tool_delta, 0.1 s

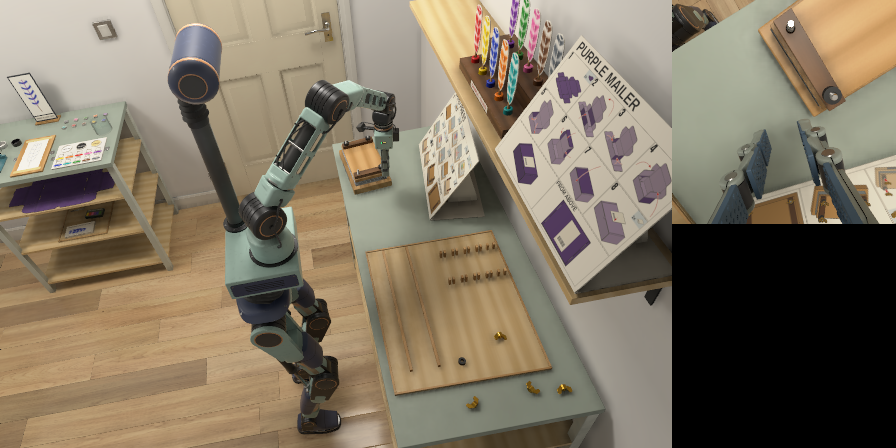R 26 1263 1415, -1 100 0, 9 0 100, 33. Base. Camera 1399, -9 73 67, 99 12 0

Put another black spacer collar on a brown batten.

R479438499501500531500 B500500500
